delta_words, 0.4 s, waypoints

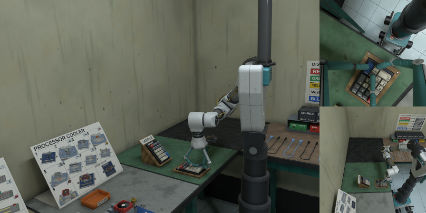R 182 714 1446, 10 99 14, -56 17 -81, 23, tips 0 -18 168, 15 9 167, -16 10 168. Base. Camera 724, -1 24 97, 100 6 0

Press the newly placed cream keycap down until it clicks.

R left 5 up 3 near 6 tipnear 8 tipleft 5 close 1t500500500i500500500m501499500
